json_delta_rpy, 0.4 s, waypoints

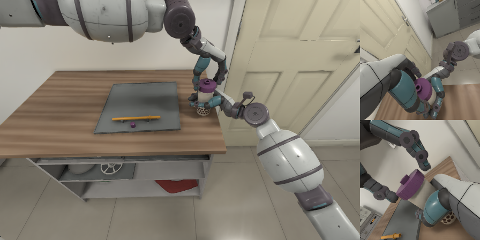R 735 158 57, -35 92 -20, 94 35 -4, 0, tips 22 44 149, 30 68 151, 6 58 148. L 751 107 150, -1 0 -100, -74 67 1, 76, tips 22 -9 153, 30 -106 155, 6 -106 154. Camera 231 28 483, 65 24 -72, 34 -94 0

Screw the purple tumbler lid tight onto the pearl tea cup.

{"right": {"position": {"x": 0.2, "y": -0.1, "z": -0.2}, "rotation": {"roll": 0.1, "pitch": -0.1, "yaw": 0.0}, "thumb": {"thumb_x": 5.8, "thumb_y": 26.8, "thumb_z": -10.9}, "index": {"index_x": -1.1, "index_y": -13.1, "index_z": -4.6}, "middle": {"middle_x": 0.0, "middle_y": 0.1, "middle_z": 0.0}}, "left": {"position": {"x": 1.6, "y": -1.4, "z": 0.1}, "rotation": {"roll": 0.0, "pitch": -0.2, "yaw": 33.3}, "thumb": {"thumb_x": -0.2, "thumb_y": -0.2, "thumb_z": 0.0}, "index": {"index_x": -0.1, "index_y": 0.6, "index_z": 0.0}, "middle": {"middle_x": 0.0, "middle_y": -0.2, "middle_z": 0.0}}}
